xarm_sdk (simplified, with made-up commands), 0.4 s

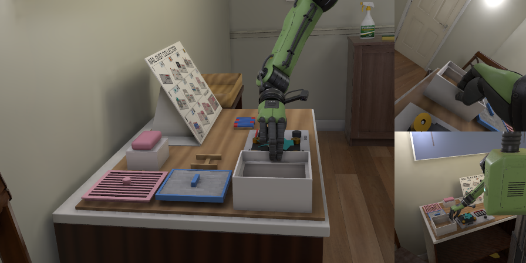R 304 -435 854, 36 15 -92, 84 39 39, 0, tips 15 41 124, 22 54 125, 7 54 126, -10 40 58. Base. Camera 1222 24 1238, -76 -57 -30, -58 81 -6
arm.set_servo_cartesian([304.4, -435.5, 854.3, 157.2, 1.0, 114.5])
arm.set_gripper_position(0)
arm.move_thumb(14.7, 41.0, 123.7)
arm.move_index(22.1, 54.1, 125.2)
arm.move_middle(6.6, 53.7, 125.9)
arm.move_ring(-9.8, 40.4, 58.2)
base.move(0.0, 0.0, 0.0)

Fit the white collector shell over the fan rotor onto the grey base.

arm.set_servo_cartesian([304.8, -435.5, 873.4, 156.8, -1.9, 118.5])
arm.move_thumb(21.3, 79.1, 100.4)
arm.move_index(18.8, 33.1, 114.2)
arm.move_middle(4.0, 31.6, 112.5)
arm.move_ring(-9.8, 41.1, 56.9)
